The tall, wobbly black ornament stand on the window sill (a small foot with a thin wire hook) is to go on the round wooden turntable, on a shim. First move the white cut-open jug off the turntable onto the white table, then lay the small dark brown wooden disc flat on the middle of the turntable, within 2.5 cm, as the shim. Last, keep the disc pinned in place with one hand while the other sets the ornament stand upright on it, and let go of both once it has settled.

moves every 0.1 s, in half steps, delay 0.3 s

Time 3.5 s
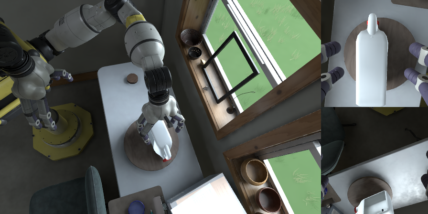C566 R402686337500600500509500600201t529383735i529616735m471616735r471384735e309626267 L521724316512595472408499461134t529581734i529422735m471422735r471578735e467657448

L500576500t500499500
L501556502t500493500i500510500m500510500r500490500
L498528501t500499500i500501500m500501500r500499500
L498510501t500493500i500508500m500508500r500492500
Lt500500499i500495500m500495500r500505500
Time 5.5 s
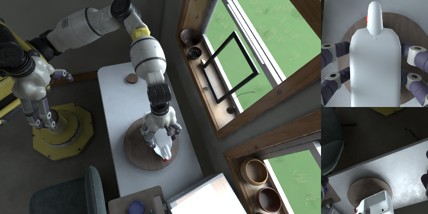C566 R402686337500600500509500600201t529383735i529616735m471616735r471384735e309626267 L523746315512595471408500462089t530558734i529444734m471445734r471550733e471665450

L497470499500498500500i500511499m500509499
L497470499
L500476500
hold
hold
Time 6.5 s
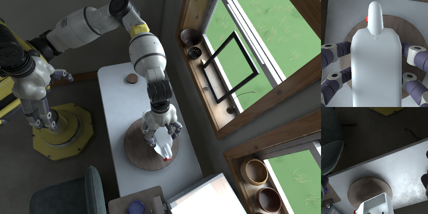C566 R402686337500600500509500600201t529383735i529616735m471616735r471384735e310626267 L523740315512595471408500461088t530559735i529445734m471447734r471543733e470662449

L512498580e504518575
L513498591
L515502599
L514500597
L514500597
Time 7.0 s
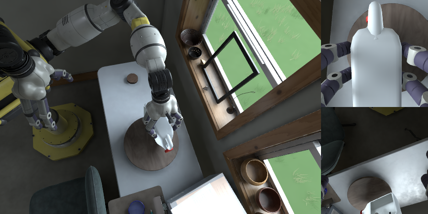C566 R402686337500600500509500600201t529383735i529616735m471616735r471384735e309626267 L525740333513595471408501461087t530558735i529445734m471447734r471543733e470665466

L514500597e494530576
L515504599504502503500
L517510598
L514514597
L513524595
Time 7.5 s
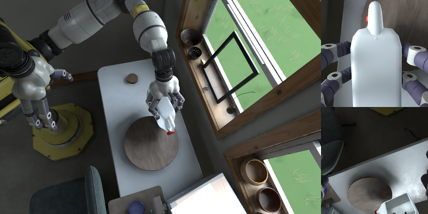C566 R402686337500600500509500600201t529383735i529616735m471616735r471384735e309626267 L529740359513595470408500462087t530558735i529445734m471447734r471543733e467672490

L514532593
L514540585e488554561
L512542580
L509540563
L506532545
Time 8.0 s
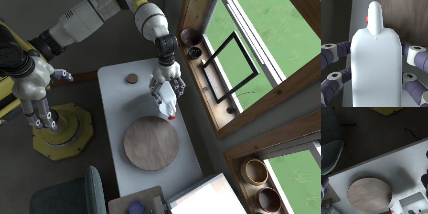C566 R402686337500600500509500600201t529383735i529616735m471616735r471384735e309626267 L532747385512595470407500462087t530558735i529445734m471447734r471543733e463685511

L502528524
L501524511
L502514504
hold
hold
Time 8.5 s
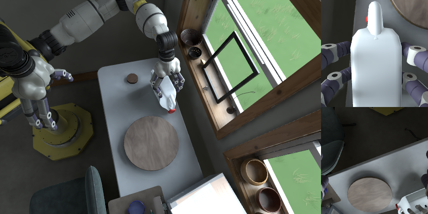C566 R402686337500600500509500600201t529383735i529616735m471616735r471384735e309626267 L533757396512595471407500462087t530558735i529445734m471447734r471543733e461694519

hold
Lt500494499i500506499m500504499
Lt500499500i500500501m500501500
Lt500502500i500498500m500498500r500502500
Lt500504500i500496500m500496500r500505500
L500502500500500500500t500510500i500490500m500488500r500517501
Lt500522499i500479499m500477500r500530501
Lt499515499i500482499m500481500r500527501
Lt499506500i500489500
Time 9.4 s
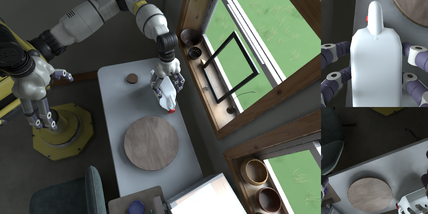C566 R402686337500600500509500600201t529383735i529616735m471616735r471384735e310626267 L533757396512595471408500462095t530562735i529442735m471444734r471546733e461694519

Lt500498500r500507500
hold
L500490500
L500474500t500499500
L500452500
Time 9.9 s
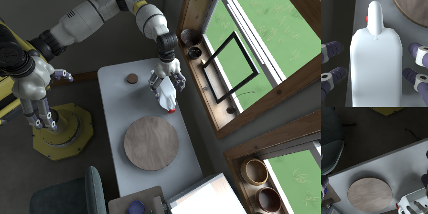C566 R402686337500600500509500600201t529383735i529616735m471616735r471384735e310626267 L533757396512595471408500462129t530578734i529423735m471424734r471576734e461694519

L500430500
L490418503e499474489
L475418513505500502500e494476497
L453436527508498502500e489482506
L432462539511498503500e485498519
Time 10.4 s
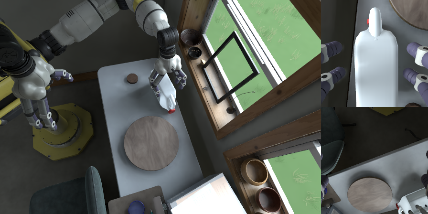C566 R402686337500600500509500600201t529383735i529616735m471616735r471384735e310626267 L533745396512595471408500462128t530577734i529423735m471424734r471576734e460689517

L421488547513500507500e485510526
L416500550514500509500e486518528
L416502550514500509500
L417502549514500509500
L416504550515500510500
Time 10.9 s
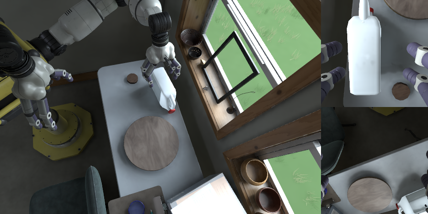C566 R402686337500600500509500600201t529383735i529616735m471616735r471384735e310627267 L519733404511597477408501461128t530577734i529423735m471423734r471576734e457689522

L418506551515498510500
L418514551516498512500
L421530547516500512500
L430550543515500510500
L444570535511500508500
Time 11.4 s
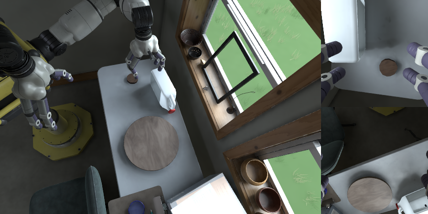C566 R402686337500600500509500600201t529383735i529616735m471616735r471384735e310627267 L494733420507599488409502459128t530577734i529423735m471423734r471576734e451698532

L455586527509500509500
L466594521
L475590516506500506500
L478584514506500506500
L482570510
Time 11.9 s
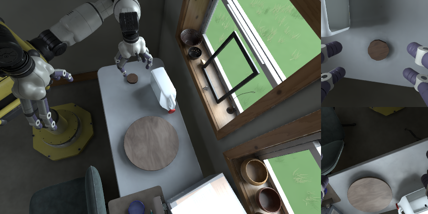C566 R402686337500600500509500600201t529383735i529616735m471616735r471384735e309626267 L478750430503600497409502458128t530577734i529423735m471423734r471576734e449715538

L488548507
L491528505
hold
hold
hold
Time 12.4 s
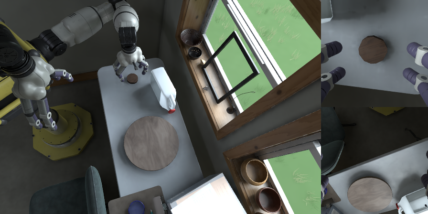C566 R402686337500600500509500600201t529383735i529616735m471616735r471384735e310626267 L473769433501600500409500458128t530577734i529423735m471423734r471576734e447727541

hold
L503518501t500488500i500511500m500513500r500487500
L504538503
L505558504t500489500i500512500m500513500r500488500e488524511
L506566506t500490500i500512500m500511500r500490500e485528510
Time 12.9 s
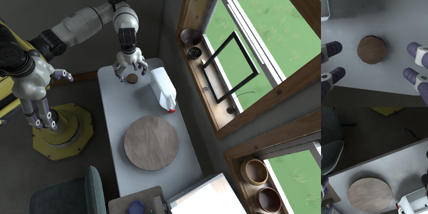C566 R402686337500600500509500600201t529383735i529616735m471616735r471384735e310626267 L473770433500600500409500458127t530576734i529423735m471424734r471576734e447727541

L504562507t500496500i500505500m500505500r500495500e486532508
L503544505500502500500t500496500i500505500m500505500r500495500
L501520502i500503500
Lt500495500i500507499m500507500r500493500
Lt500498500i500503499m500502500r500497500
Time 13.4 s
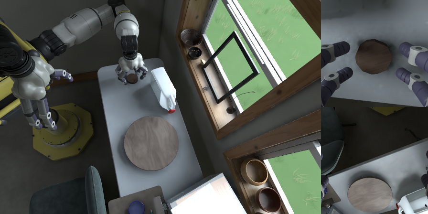C566 R402686337500600500509500600201t529383735i529616735m471616735r471384735e309626267 L474785434500600500409500459095t530560734i529440735m471441734r471559734e444734543

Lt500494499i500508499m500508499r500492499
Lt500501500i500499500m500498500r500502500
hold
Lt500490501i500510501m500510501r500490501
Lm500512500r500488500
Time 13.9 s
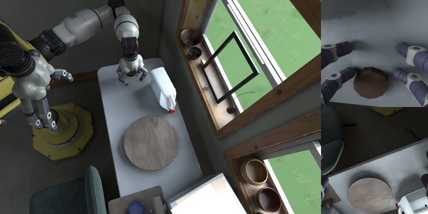C566 R402686337500600500509500600201t529383735i529616735m471616735r471384735e310626267 L474787434500600500409500459082t530554734i529447734m471448734r471552734e444735543

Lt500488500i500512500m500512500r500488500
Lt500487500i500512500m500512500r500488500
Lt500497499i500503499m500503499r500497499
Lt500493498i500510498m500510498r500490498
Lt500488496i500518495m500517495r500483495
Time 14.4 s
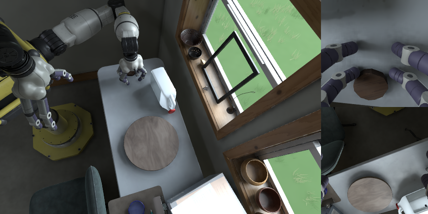C566 R402686337500600500509500600201t529383735i529616735m471616735r471384735e310626267 L474787434500600500409500459061t530543735i529457735m471457734r471543734e444735543

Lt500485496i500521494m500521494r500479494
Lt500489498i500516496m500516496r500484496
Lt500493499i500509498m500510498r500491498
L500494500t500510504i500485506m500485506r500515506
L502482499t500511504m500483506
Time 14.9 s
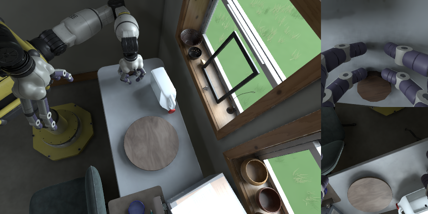C566 R402686337500600500509500600201t529383735i529616735m471616735r471384735e310626267 L474787434500600500409500459021t530525731i529479729m471479729r471521729e444735543

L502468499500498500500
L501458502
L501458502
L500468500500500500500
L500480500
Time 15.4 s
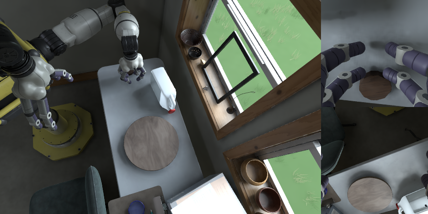C566 R402686337500600500509500600201t529383735i529616735m471616735r471384735e310626267 L474781434500600500409500459040t530533734i529467735m471467734r471533734e445733542

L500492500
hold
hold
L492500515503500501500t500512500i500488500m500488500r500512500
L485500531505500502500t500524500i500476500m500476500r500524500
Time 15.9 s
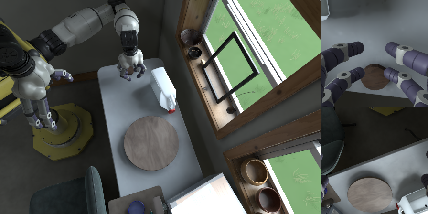C566 R402686337500600500509500600201t529383735i529616735m471616735r471384735e310626267 L475775434500600500409500459041t530533734i529467735m471467734r471534735e446730542

L481500540508500502500t500525500i500475500m500475500r500525500
L481500540509500504500
L485500531507500505500e490498507
L491500521506500503500e494480506
L491500516506500503500e496476505
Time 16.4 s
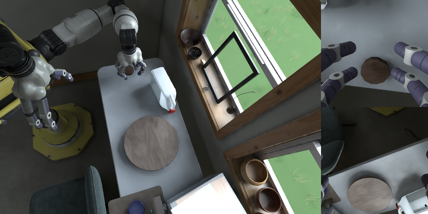C566 R402686337500600500509500600201t529383735i529616735m471616735r471384735e310626267 L471775441499600504409501459089t530558735i529444735m471444735r471557735e443737544

L492500515506500503500e494482510
L493500517e491484509
L492500515504500503500e491484509
L492500515505500502500e493484508
L492500515e491484509
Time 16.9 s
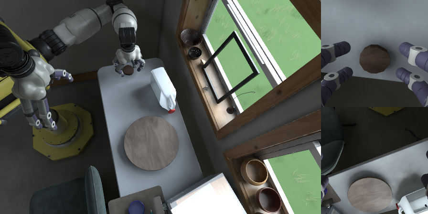C566 R402686337500600500509500600201t529383735i529616735m471616735r471384735e310627267 L468775447496600508409500459095t530561734i529440735m471440734r471560735e440733546

L492500515503500501500e490484507
L492500515504500503500e491490509
Le497492504
hold
hold
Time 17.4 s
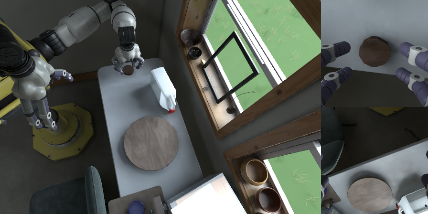C566 R402686337500600500509500600201t529383735i529616735m471616735r471384735e310626267 L466775451495599511409500459095t530561734i529440735m471440734r471560735e438730549

L500500500
L498504501t500499500i500502500m500501500r500498500
L498516501t500495499i500508499m500508499r500492499
L500530500t500499500i500502500m500502500r500498500
L502540499t500493499i500509499m500509499r500491499e491516505
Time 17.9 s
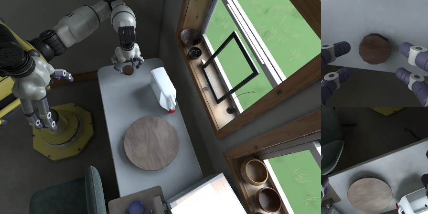C566 R402686337500600500509500600201t529383735i529616735m471616735r471384735e310627267 L466775452494599512409500459095t530561734i529440735m471440734r471560735e438729549

L499542498499500498500t500499500i500499500m500499500r500501500e491522505
L499532498e494520501
L498522501t500502501m500496501
L500508500
hold
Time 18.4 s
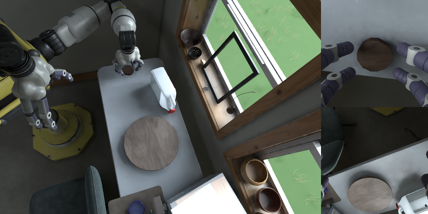C566 R402686337500600500509500600201t529383735i529616735m471616735r471384735e310626267 L466784452494599513409500459084t530555734i529446734m471446734r471554734e436733550

Li500499501
L500502500
Lt500491500i500509501m500510500r500491501
Lt500488500i500512500m500512500r500489500
Lt500488500i500512500m500512500r500488500
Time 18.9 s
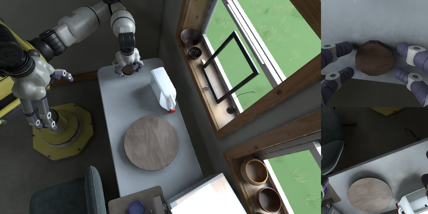C566 R402686337500600500509500600201t529383735i529616735m471616735r471384735e310626267 L466786452495599512409501459087t530557735i529444734m471443735r471556734e435734550

Lt500488500i500512500m500512500r500488500
Lt500488500i500512500m500512500r500488500
Lt500498500i500502500m500503500r500498500
Lt500495498i500508498m500510497r500493498
Lt500490496i500516495m500518494r500486495
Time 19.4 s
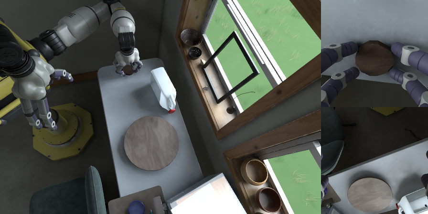C566 R402686337500600500509500600201t529383735i529616735m471616735r471384735e310626267 L466786452495599511409501459059t530542735i529457735m471457735r471541735e435734550

L502500499t500486495i500519494m500520493r500482494
L503490496m500519494
L502476495t499487496
L502464492m500516496r500486496e517492486
L503464494501500502500m500511498r500490498e519492485
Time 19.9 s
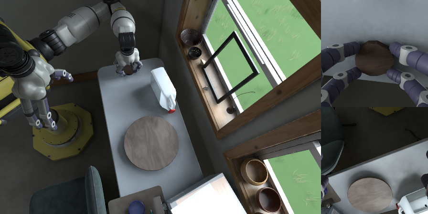C566 R402686337500600500509500600201t529383735i529616735m471616735r471384735e310626267 L466786452495599512409500459056t530541734i529460734m471460734r471539734e436734550

L505468493e517486489
L502480495
hold
hold
L500500500
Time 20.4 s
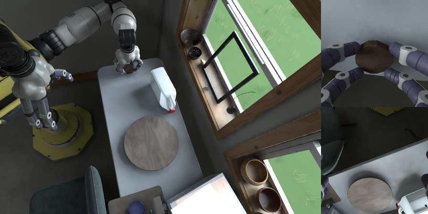C566 R402686337500600500509500600201t529383735i529616735m471616735r471384735e310626267 L467777450495599512409500459054t530540734i529460734m471465733r471534733e440731547

hold
hold
L504496482500496500500
L507494462500488500500
L512490439501482502500
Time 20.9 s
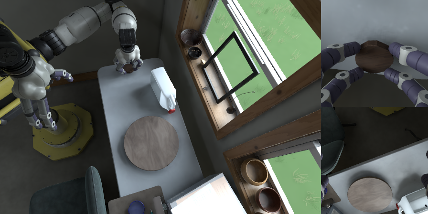C566 R402686337500600500509500600201t529383735i529616735m471616735r471384735e309626267 L467777450494599512409500459054t530540734i529460734m471465733r471534733e440731547

L515486423501476502500
L517484414499472503500
L519484408499470503500
L519486405499470503500e547424431
L521484404498470501500e537418434
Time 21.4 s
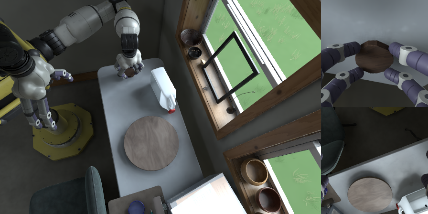C566 R402686337500600500509500600201t529383735i529616735m471616735r471384735e310626267 L469775438492599512415499447054t530540734i529460734m471465733r471534733e449721538

L523484408497470499500
R502500499 L525486407496468500500
R510508490500494496500 L526490406496468500500
R522516477501488493500 L529492407496468502500
R534526459502482487500 L531492406496466502500e525466429
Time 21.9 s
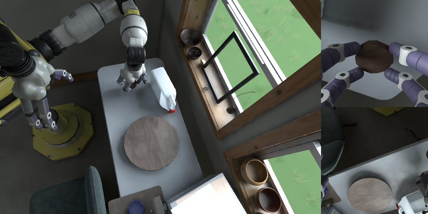C566 R402686337500600500509500600201t529383735i529616735m471616735r471384735e310626268 L474770412486598511434499425054t530540734i529460733m471465733r471534733e463699518

R548532447502478483500 L533494409497466499500e523476433
R554538441502474478500 L533498414497466499500
R557540437501474477500 L536498415496466500500e510462435
R558540435501472477500 L538498416496466502500e505452434
R558540435503472476500 L538498416498464501500e505462434
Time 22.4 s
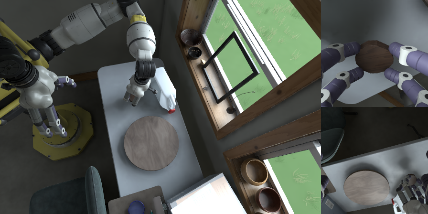C566 R411693327510600501493500600201t529383735i529616735m471616735r471384735e310633256 L483768384480598506464499407054t530540734i529460733m471465733r471534733e472685492

R560540434503472476500 L538500416497464499500e508480434
R558542435501474477500 L538502418497466499500e508488439
R561540435500474475500 L538500418497466499500e508490434
R560540434500472475500 L537500416497466499500e508492434
R559542432503472476500 L538500416499464498500e505494434
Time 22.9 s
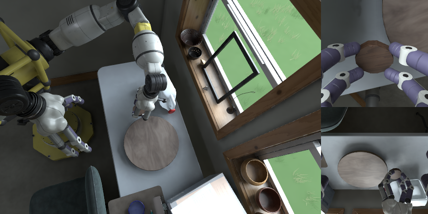C566 R429704310528596508466502594201t529383735i529616735m471616735r471384735e308646238 L493768361476597499497498400054t530540734i529460733m471465733r471534733e475676470

R560542434503474476500 L539500417499464498500e504496432
R561542433502474474500 L537502416498466501500
R560540434503474476500 L536502419498466501500
R558542435501474477500 L536502424497466499500
R560542434500474475500 L533504427497470499500
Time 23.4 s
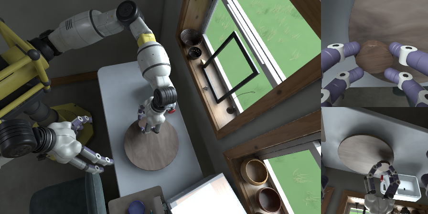C566 R446715293543588519443511581201t529383735i529616735m471616735r471384735e307665221 L503768338476597493530500405054t530540734i529460733m471465733r471534733e476675449

R558538439501476477500 L525512445499478498500
R554538441502478478500 L518522463498484496500e503514476
R541528455502484483500 L510526481496490497500
R526518472502492487500 L504528495
R514506488 L502514499
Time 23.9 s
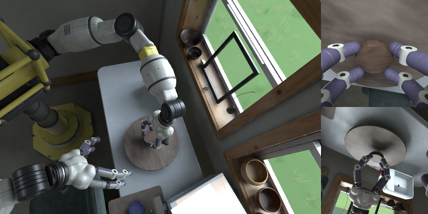C566 R462725276552579532426523563201t529383735i529616735m471616735r471384735e310688211 L511770319476596487553502416054t530540734i529460733m471465733r471534733e476677432

R504502495498502496500
hold
hold
hold
hold
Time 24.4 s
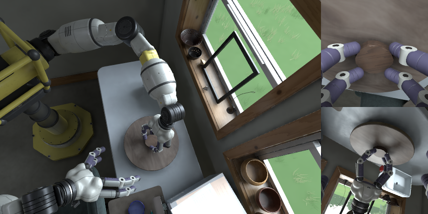C566 R468729271555575537424528558201t529383735i529616735m471616735r471384735e310693210 L512774317478596485556500417054t530540733i529460733m471465734r471534733e477678433

Lt500494498i500509498m500506498r500496499
Lt500499500i500501500m500500501r500499500
Lt500502500i500498500m500498500r500502500
L500502500t500504500i500496500m500495500r500504500
Lt500511500i500489500m500485500r500515500
Lt500519501i500481501m500481501r500520501
Lt500519501i500480501
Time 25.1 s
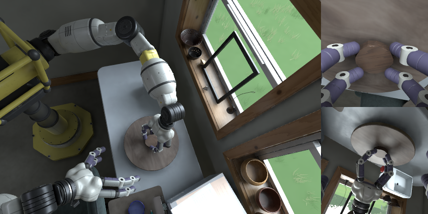C566 R468729271556575536424528559201t529383735i529616735m471616735r471384735e310693210 L512774317478596485556500417058t530542734i529458733m471463734r471536733e477678433

Lt500515500i500483501r500509501
Lt500503500i500488500m500497500
Lt500495500r500502500
Lt500492500i500496500m500499500r500501500
Lt500496500i500500501
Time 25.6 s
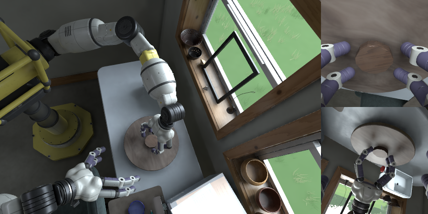C566 R467729271556575536424528559201t529383735i529616735m471616735r471384735e310693210 L512774317478596485556500417102t530565734i529437734m471444735r471555734e477678433

Lt500497500i500504501
Li500505501
Li500505500
Li500505500
Li500505500
L500502500i500505500
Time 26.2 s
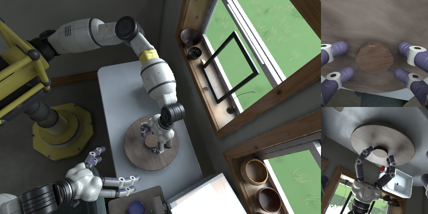C566 R468729271556575536424528559201t529383735i529616735m471616735r471384735e310693210 L512774317478596486556501417096t530557734i529436735m471444735r471556734e477678433

Li500505500
Lt500497500m500504500r500496500
Lt500492499i500511499m500511498r500489499
Lt500489499i500515498m500515498r500485498
L501494502t500494499i500511499m500508499r500492499
L505478504t500501500i500504500m500499500r500501500
L507458510t500509502i500490502m500487502r500513502
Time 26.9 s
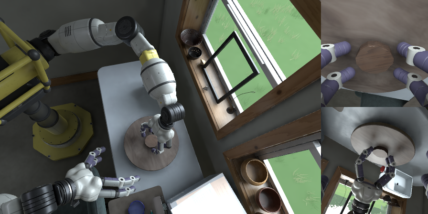C566 R467729271556575536424528559201t529383735i529616735m471616735r471384735e310693210 L512774317478596486556501417081t530552734i529446734m471451734r471550734e477678433

L506442515t500508501
L502444517i500492501
L500454513t500502500m500497500
L499474510
Le501502502
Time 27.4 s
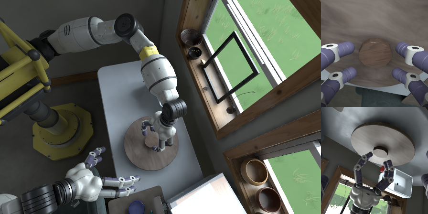C566 R468729271556575536424528559201t529383735i529616735m471616735r471384735e310693210 L514764320478596485556500417086t530556735i529445735m471445735r471555735e475674436

L500500500
hold
hold
Rt500509504i500495502m500495502r500505502
Rt500553515i500476510m500476510r500524510
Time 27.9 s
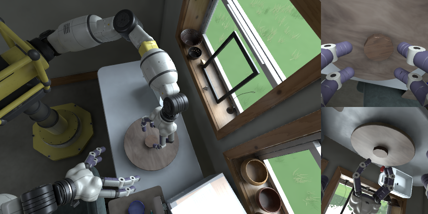C566 R468729271556575536424528559201t529383735i529616735m471616735r471384735e310693210 L514760321478596485556500417088t530557735i529443735m471444735r471556735e475673437

Rt500604512i500442516m500442516r500558516
Rt500639487i500413512m500413512r500587512
Rt500627459
Rt500577462i500461500m500461500r500539500
Ri500481499
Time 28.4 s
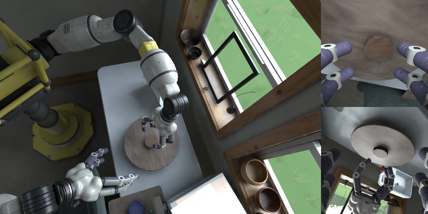C566 R468729271556575536424528558092t529462751i529580748m471580748r471420748e310693210 L513760321478596485556500417088t530557735i529443735m471444735r471556735e475673437

Rt499521485i500484499m500496499r500504499
Rt494508493i500460486m500486488r500514488
Rt482485502i500459460m500486462r500514462
Rt477474502i500462433m500494435r500506435
Rt478466505i500474430m500501436r500499436
